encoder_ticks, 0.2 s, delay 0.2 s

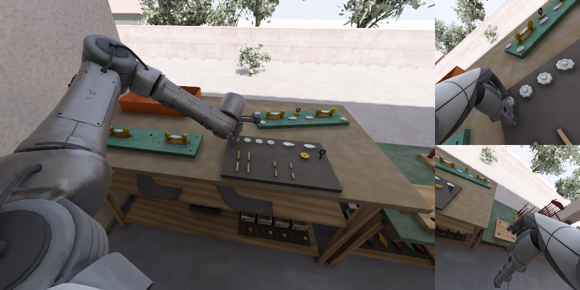R joints 16 136 -14 127 110 -36 35, 501 -452 254, 0 0 -100, 100 0 0, 104, tips 9 -10 133, 25 112 135, 7 113 135, -11 113 131. L joints 95 64 -112 111 51 -58 105, 702 272 24, 0 0 -100, -94 -33 0, 11, tips 17 -31 122, 18 -71 124, 7 -47 81, -11 -43 72. Torso joints 571. Base. Head 29 39. Camera 129 41 481, 68 38 -63, 49 -87 0
2228,3601,1889,3493,3298,1634,2449,104,9,-10,133,25,112,135,7,113,135,-11,113,131,3134,2775,771,3315,2630,1387,3240,11,17,-31,122,18,-71,124,7,-47,81,-11,-43,72,571,0,0,2048,2383,2488

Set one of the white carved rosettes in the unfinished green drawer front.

2227,3600,1890,3492,3298,1634,2449,104,9,-10,133,25,112,135,7,113,135,-11,113,131,3132,2775,770,3313,2630,1389,3239,0,17,-37,121,18,-65,122,7,-47,75,-11,-43,67,571,0,0,2048,2381,2488
